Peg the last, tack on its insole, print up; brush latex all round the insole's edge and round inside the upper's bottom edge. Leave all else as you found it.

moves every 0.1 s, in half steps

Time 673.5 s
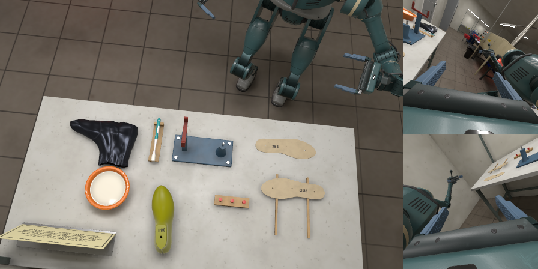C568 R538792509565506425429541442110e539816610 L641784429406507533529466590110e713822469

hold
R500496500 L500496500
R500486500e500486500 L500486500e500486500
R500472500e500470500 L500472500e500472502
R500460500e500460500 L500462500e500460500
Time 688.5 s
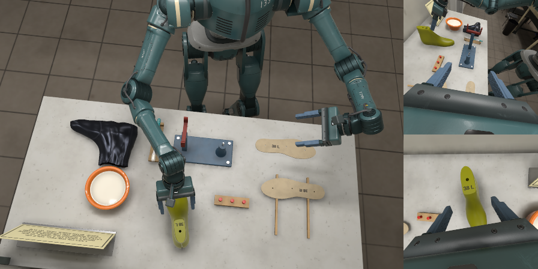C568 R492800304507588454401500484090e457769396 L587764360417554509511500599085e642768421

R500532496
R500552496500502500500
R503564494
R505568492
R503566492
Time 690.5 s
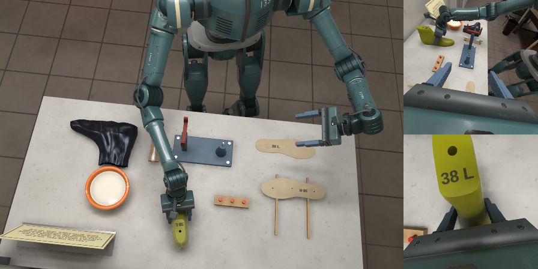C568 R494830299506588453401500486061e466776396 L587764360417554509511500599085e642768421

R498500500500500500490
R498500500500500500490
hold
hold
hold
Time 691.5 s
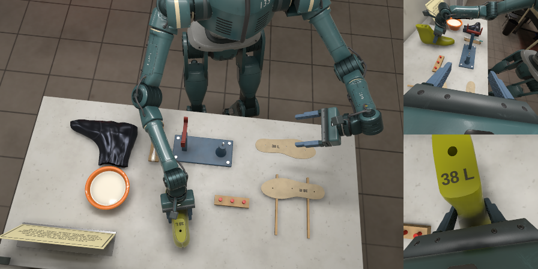C568 R495825300508589455401501484061e465775396 L587764360417554510511500599085e642768421

R543424510496484498500
R557424517496478498500e498496498
R564428522498476498500e504496496
R570434524498474498500
R570436528498472496500
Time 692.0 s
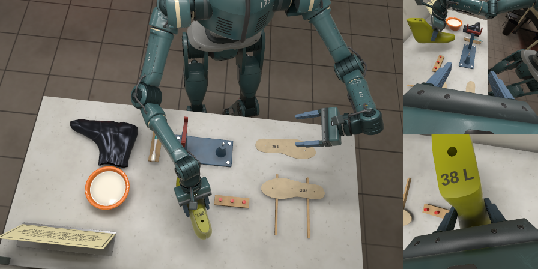C568 R511808305519588456407502463061e465773395 L587764360417554510511500599085e642768421

R571438536498470496500
R571442542498468498500
R570446546498468498500
R570450550498466498500
R566454554498466498500
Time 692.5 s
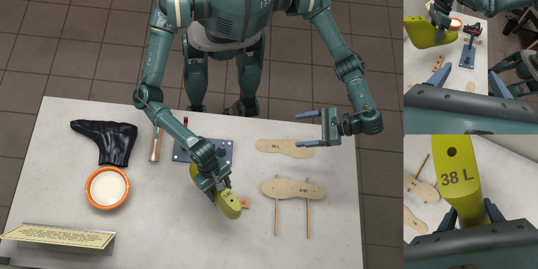C568 R530794318533587464423503436061e466771393 L587764360417554510511500599085e642768421

R563462560498466500500
R558468565500464500500
R556474569500464500500
R550480571498466500500
R546488574500466500500e507514507
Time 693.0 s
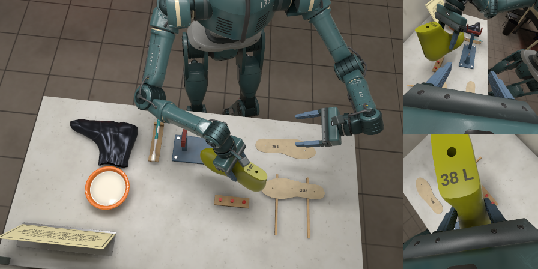C568 R545788337542587476448501414060e468771393 L587764360417554510511500599085e642768421

R539494576500464500500
R536498575500464500500
R531506577500466502500
R525510577500468502500
R520510572500470502500
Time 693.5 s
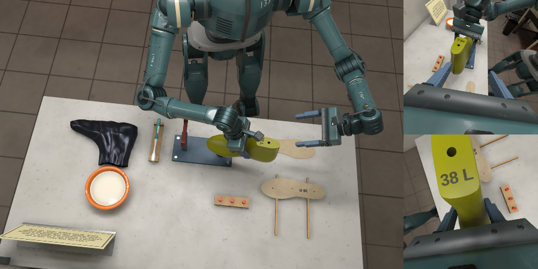C568 R554791358546588491479501402060e469775395 L587764360417554510511500599085e642768421

R513508553500476500500
R507504535500484500500
R503500516
hold
hold
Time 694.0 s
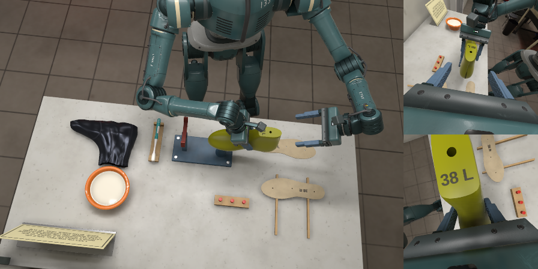C568 R556793364546588495489500401060e468776396 L587764360417554510511500599085e642768421

hold
L492506501500500504500
L480516502501500508500
L466528503501500516500
L453538504502500522500
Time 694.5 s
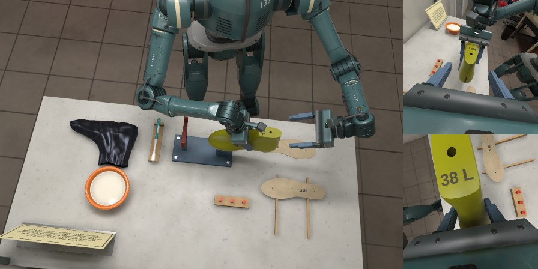C568 R556792364546588495489500401060e468776396 L582769360412547510511500599085e640772423

L445546505504500524500
L443548505502500526500
L446546503502500524500
L449540504502500522500
L457530504502500518500
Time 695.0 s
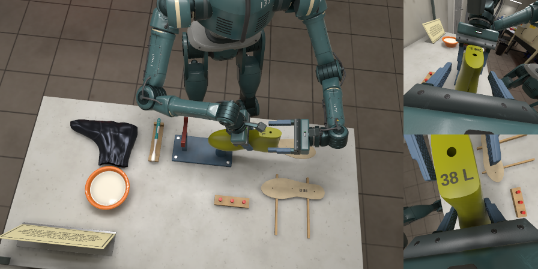C568 R556792364546588495489500401060e468776396 L567781361404526511511500599085e631784427

L466522503501500512500
L472512504
L476506504500500502500
L478504504
L480504504
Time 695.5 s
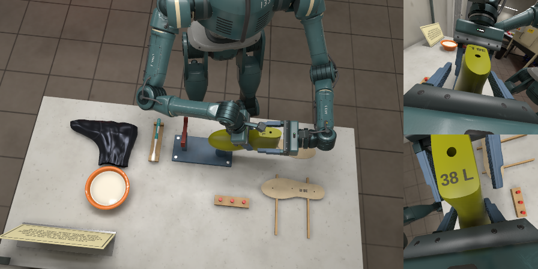C568 R556792364546588495489500401060e468776396 L560784362403521511511500599085e626788428

L486502503
L490502501500500502500
hold
hold
L500500502500500500460
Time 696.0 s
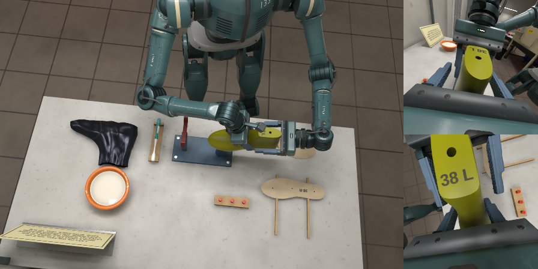C568 R555793364546589495488501401060e468777396 L558784362403521511511500599085e625788428

L500500502500500500460
L498500502500500500460
L498500502500500500460
L498500502500502500460
L500500502500502500460
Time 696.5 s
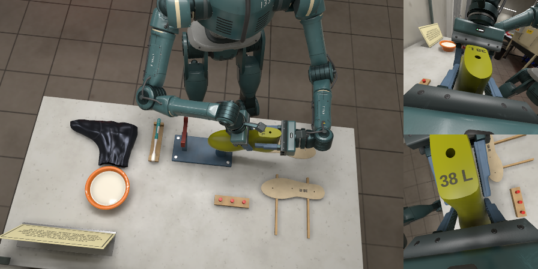C568 R555793364546588495488500401060e468776396 L558784362403520512512500599052e625788428

L498500498500500500460
L500500498500498500490
L500500498500498498490
L500500500498498498490
hold
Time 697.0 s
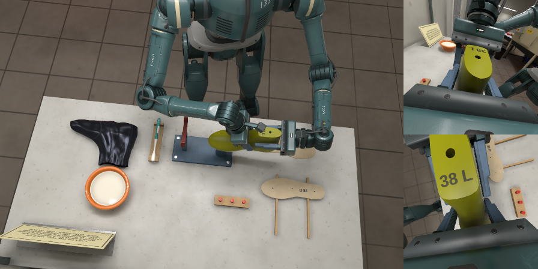C568 R555793364547588495488500401060e468777396 L558784362403521511512500599051e626788428

L498500498500500500500
hold
hold
hold
R498494502500500500500
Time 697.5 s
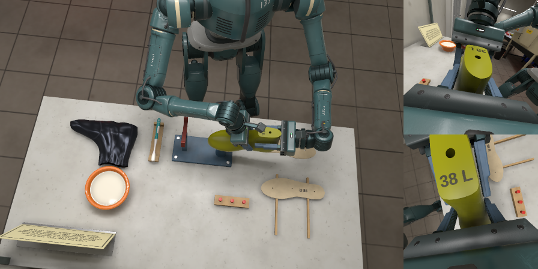C568 R555793364546588495488501401060e468776396 L558784362403521512512500599051e625788428

hold
hold
hold
hold
hold
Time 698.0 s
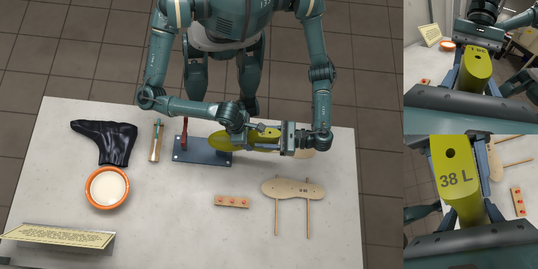C568 R555793364546588495488501401060e468776396 L558784362403520512512500599051e625788428

hold
hold
R500494502500500500530
R500500502
hold
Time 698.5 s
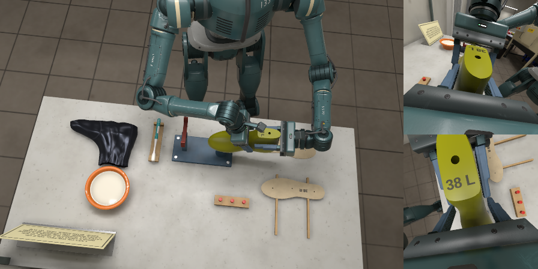C568 R555792364547588495488501401078e468776396 L558786362403522512512499599051e625788428

hold
R498502500
hold
hold
hold
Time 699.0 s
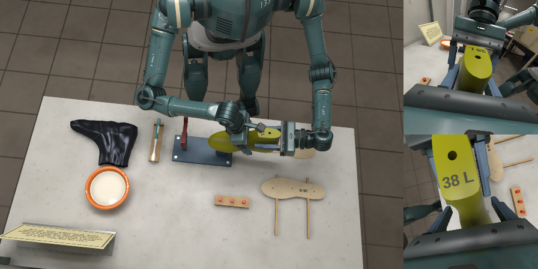C568 R555792364546588495488501401090e468776396 L558785362403522512512500599051e625788428

hold
R498492502
R492480503498498500500
R482460504
R471442506
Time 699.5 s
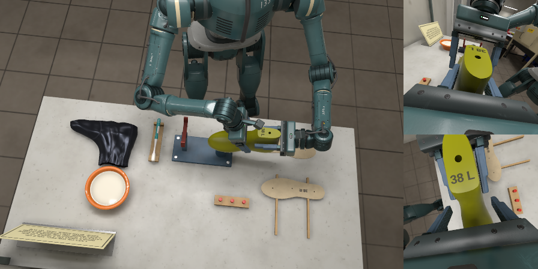C568 R552786364547588494489500401090e467775395 L558785362403522512512500599051e625788428

R459434506
R447432505
R436438498500504498500 L500494502506500503500
R429446488500512496500 L500492502514500501500
R425452467501522494500e437468512 L498490502528498498500
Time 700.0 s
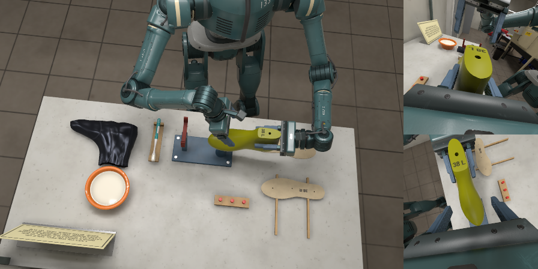C568 R536770363548587491482500402090e457767395 L558784362403522513512492599051e625788427

R426454447499532492500e441464513 L496490504543498496500
R430456434497540490500 L495488506553500497500
R430458426495544490500 L494486503558500497500
R431456422495544490500 L492488503561498495500
R431456422493544489500 L492488505561498493500
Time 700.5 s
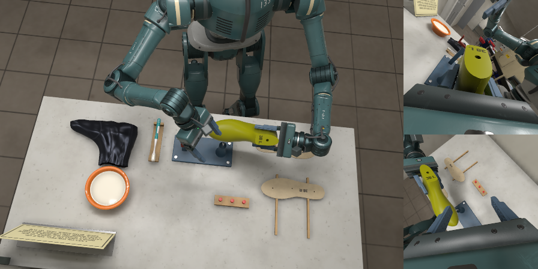C568 R516757343549582470446501416090e444760398 L556782363404518523509443581051e624784423

R430456424491544491500 L490486503561498495500
R428456425491546493500 L488488503560498497500
R426456425491546493500 L486490505560500497500
R426456423491544493500 L484492505561500495500
R428458425491542493500 L482492502561500495500
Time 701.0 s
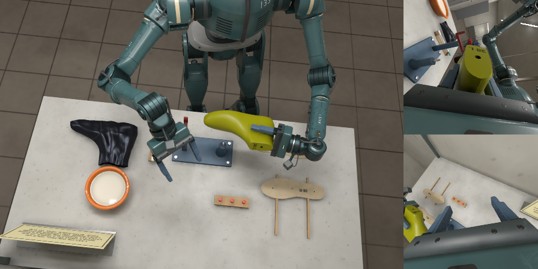C568 R496745322536575445416500445090e441753398 L552780364405508530504407537051e622782421

R432460432488542495500 L482494502561498495500
R445468445490534497500 L480494502561500495500
R461476462494524497500 L480496502563500495500
R480486480496514500500 L476498502563500495500e482510502
R493496493 L474500504561500495500e482512504
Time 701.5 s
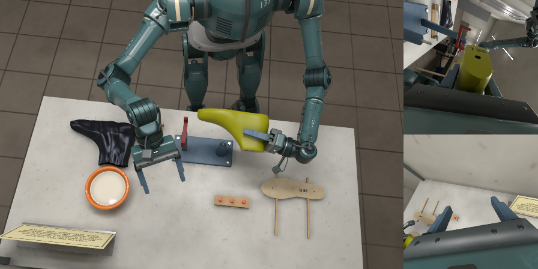C568 R485739310524570433406500467090e442749396 L546781364405496530498402480051e618783420

L474498504561500495500e486510505
L472500502563500493500e487512507
L470502501563500495500
L468502501561500495500
L468504501561500495500
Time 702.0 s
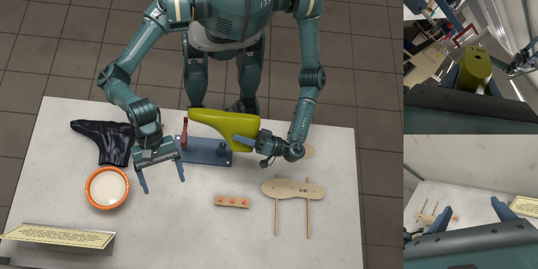C568 R485739310524570433406500467090e442749396 L538782364404486524493429430051e615787422

L466506503561500495500
L466506501560500497500
L464506501560500497500
L464510501558502497500
L466508501556502497500
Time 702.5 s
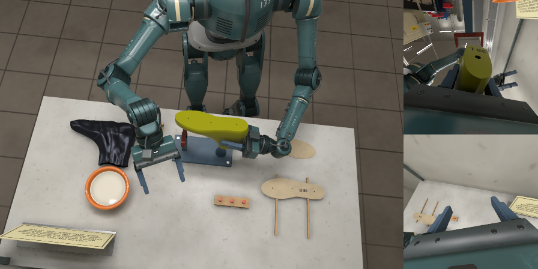C568 R485739310524570433406500467090e442749396 L528786364403480514490479403051e612790425

L472506502546500498500
L480504502530500499500
L490500501516500501500
L496496502506500503500
hold
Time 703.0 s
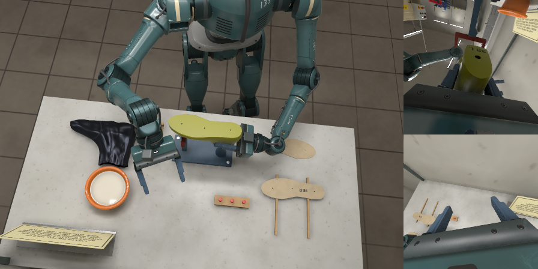C568 R485739310524570433406500467090e442749396 L524787364403480509491500400051e611791426

hold
hold
hold
hold
L500492502
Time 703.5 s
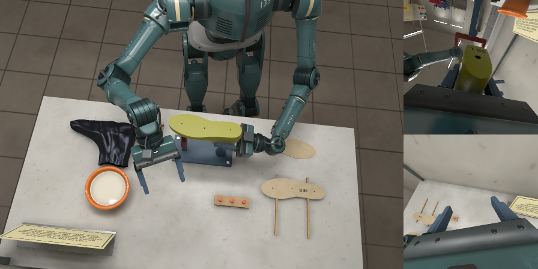C568 R485739310524570433406500467090e442749396 L524787364402480509491500400051e611791426

hold
hold
hold
L500498502
L500502502
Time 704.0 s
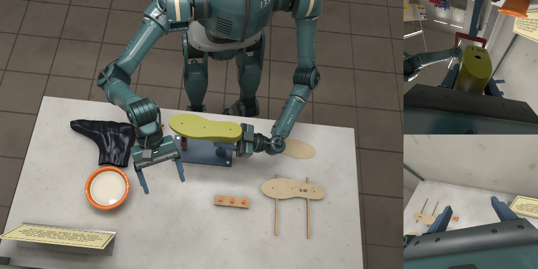C568 R485739310524570433406500467090e442749396 L524787364402480509491500400051e612791426

L500506504
L497506506500502504500
L497506506
L498506504498500502500
L500506504
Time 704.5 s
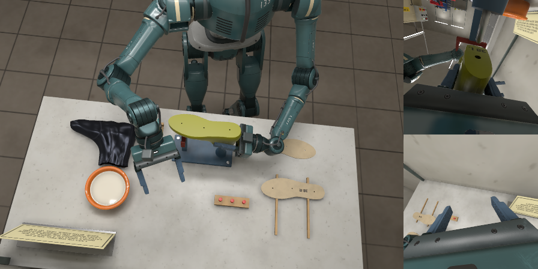C568 R485739310524570433406500467090e442749396 L524790365403480510490499400051e611792426

L500506504
L500506504
L497504506
L497504506
L498506504
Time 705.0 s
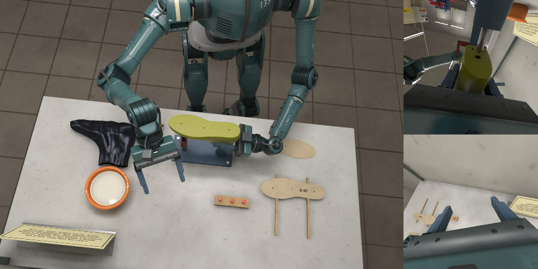C568 R485739310524570433406500467090e442749396 L523793366403480510490499400051e610793427

L500506502
L500506500
L500506500
L500506500
L500506500
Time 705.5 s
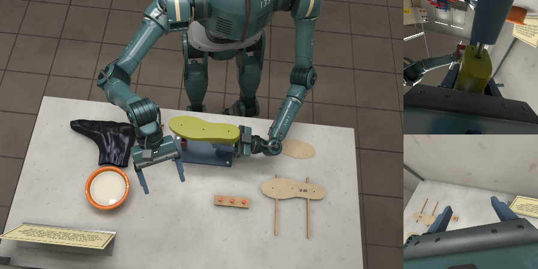C568 R485739310524570433406500467090e442749396 L524796366403480510490499400051e609793427

L500506500
L500506500
L500506502
L500506500
L498506500
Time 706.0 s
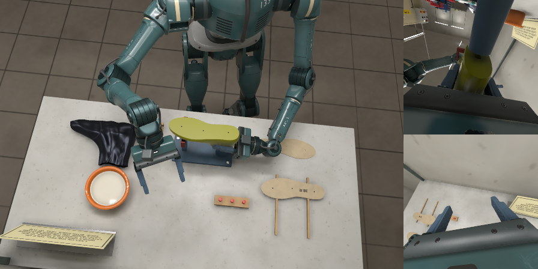C568 R485739310524570433406500467090e442749396 L524799366403480510490499400051e608793427

L498506500
L500508500498500502500
L500508500
L500506500
L500504500
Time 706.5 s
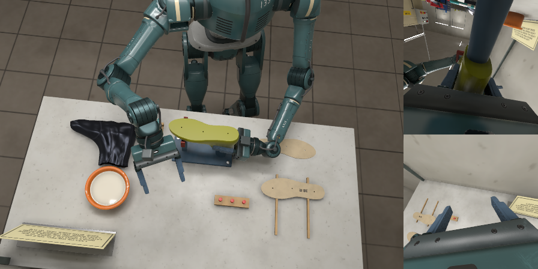C568 R485739310524570433406500467090e442749396 L523801366403480510490498401051e607793427

L500498500500500502500
hold
hold
hold
hold
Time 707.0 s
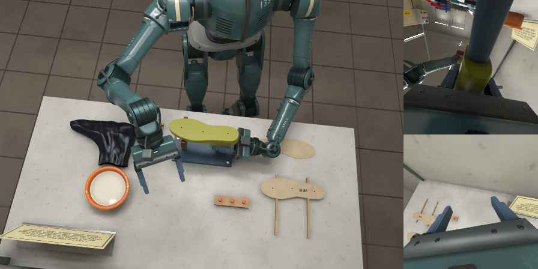C568 R485739310524570433406500467090e442749396 L523801366403480510490498401051e607793427

hold
hold
hold
hold
hold
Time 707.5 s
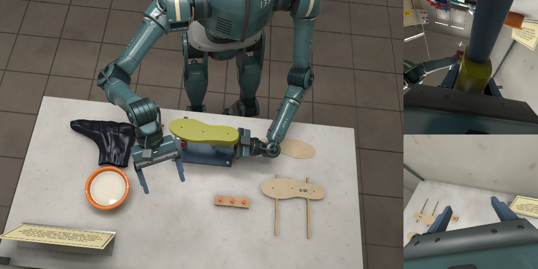C568 R485739310524570433406500467090e442749396 L523801366403480510490498401051e607793427

hold
L500500500500500500534
hold
hold
hold
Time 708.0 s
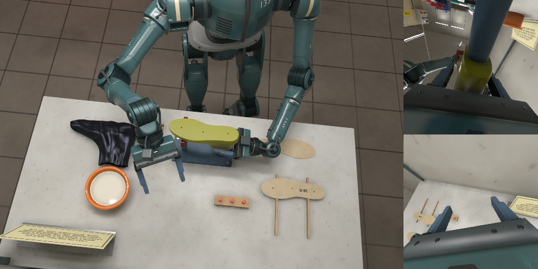C568 R485739310524570433406500467090e442749396 L524801366403480510490498401079e607793427

hold
hold
hold
hold
L506498501
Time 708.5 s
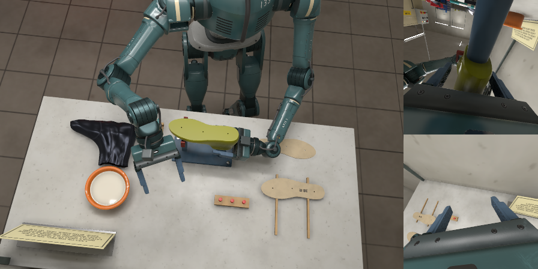C568 R485739310524570433406500467090e442749396 L524801366403480510490498401085e607793427

L516492499
L530480497
L547466494
L561458493
L567458494
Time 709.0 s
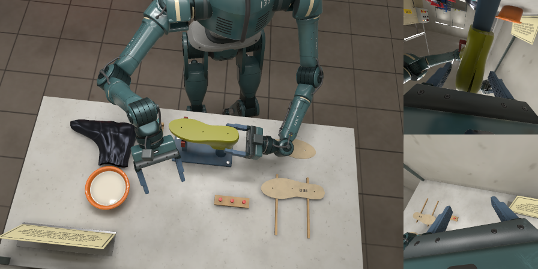C568 R485739310524570433406500467090e442749396 L536794365403480510490498400085e615792428

L569468494496498498497
L565484494491496491500
L553500497483494484500
L540514502474490478500
L530522503468488471500
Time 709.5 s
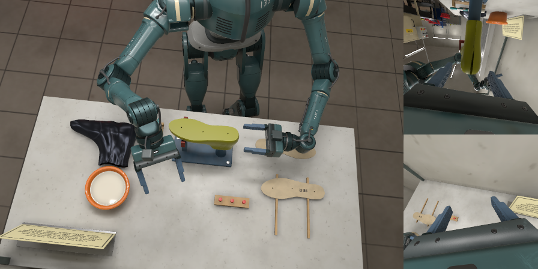C568 R485739310524570433406500467090e442749396 L550792364400496505495483401082e629789431

L528526504467488465500
L528526504467488463497
L528526502469490461500
L528526502472492457500
L530526503474494458500
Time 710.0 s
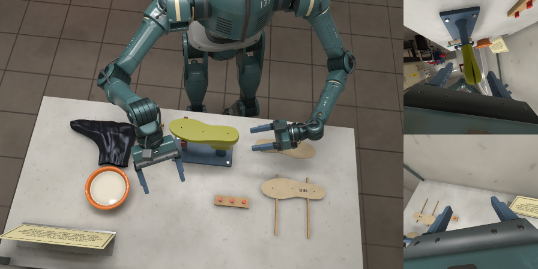C568 R485739310524570433406500467090e442749396 L558800365406533492492457410079e643783436

L532528505476496456500
L532528503478496454500e532468503
L532528503482498452497
L534530505486498453500
L538528505488498451500
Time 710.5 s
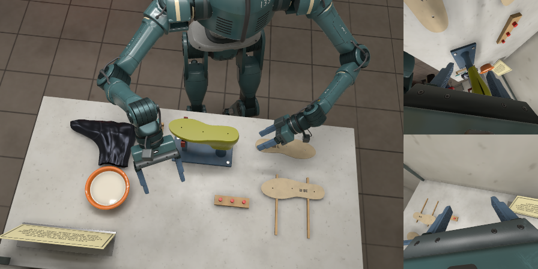C568 R485739310524570433406500467090e442749396 L567807366430568481473450418076e652773436

L540530506490496449500
L542532506494494449500
L545534508500494450500
L551536509502488452500
L556540507504480456500
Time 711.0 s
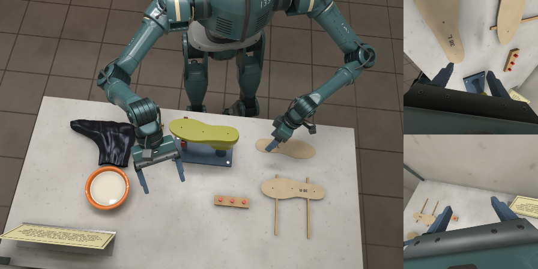C568 R485739310524570433406500467090e442749396 L580817369470592476459465416076e653767432

L555542509503474462500
L551542509503466466500
L543540508505462470500
L535534509508462473500
L527528510516464473500
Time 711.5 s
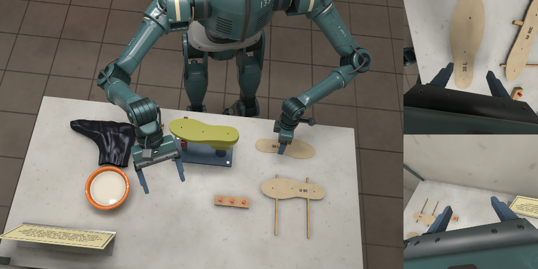C568 R485739310524570433406500467090e442749396 L593827371507598479481481404076e649769429

L517522508524468478500
L511516507526476482500
L507510507521484488500
L504506504513490493500
hold
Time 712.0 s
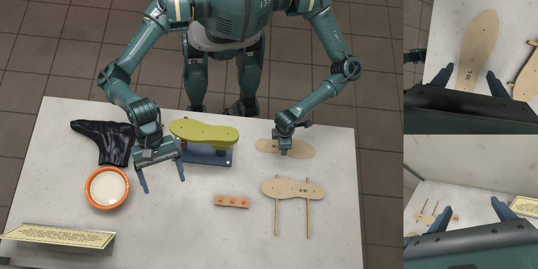C568 R485739310524570433406500467090e442749396 L595830373521598499497500400076e640770422

hold
hold
hold
hold
hold
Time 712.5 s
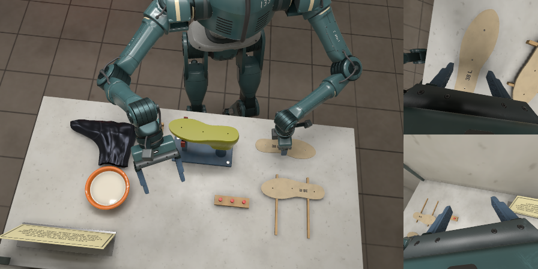C568 R485739310524570433406500467090e442749396 L595830373521598499497500400076e640770422

hold
L500504500
L500508500
L500510500
L500510500
